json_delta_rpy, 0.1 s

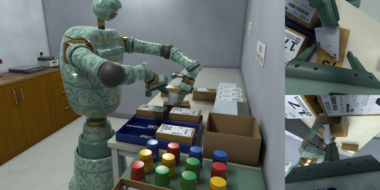R 440 22 134, 38 65 -66, -90 11 -41, 0. L 495 60 69, -38 -10 -92, -24 97 0, 99. Base. Camera 713 -1088 475, -33 90 -30, 94 34 -2

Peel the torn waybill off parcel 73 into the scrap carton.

{"right": {"position": {"x": 9.2, "y": -19.6, "z": 8.3}, "rotation": {"roll": -4.8, "pitch": -2.1, "yaw": -0.8}}, "left": {"position": {"x": 5.4, "y": 3.8, "z": 17.4}, "rotation": {"roll": 0.7, "pitch": -0.6, "yaw": 2.5}, "grip": 0.89}}
